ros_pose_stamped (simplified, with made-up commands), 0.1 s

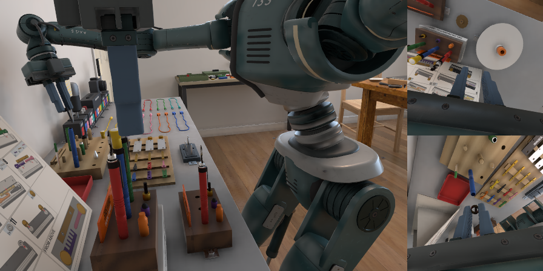R 552 -208 203, -26 28 -92, -74 -67 1, 13. L 382 356 290, 1 -1 -100, 0 100 -1, 27. Base. Camera 378 633 354, -21 -93 -30, -97 24 -5
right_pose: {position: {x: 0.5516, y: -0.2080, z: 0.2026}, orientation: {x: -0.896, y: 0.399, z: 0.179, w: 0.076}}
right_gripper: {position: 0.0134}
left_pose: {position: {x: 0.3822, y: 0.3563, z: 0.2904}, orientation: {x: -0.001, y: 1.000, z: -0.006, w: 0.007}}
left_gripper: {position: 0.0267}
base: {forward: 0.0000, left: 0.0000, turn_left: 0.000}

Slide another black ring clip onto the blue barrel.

right_pose: {position: {x: 0.5513, y: -0.2078, z: 0.1759}, orientation: {x: -0.878, y: 0.430, z: 0.193, w: 0.090}}
right_gripper: {position: 0.0000}
left_pose: {position: {x: 0.3824, y: 0.3560, z: 0.2905}, orientation: {x: -0.001, y: 1.000, z: -0.006, w: 0.006}}
base: {forward: 0.0001, left: -0.0001, turn_left: 0.000}
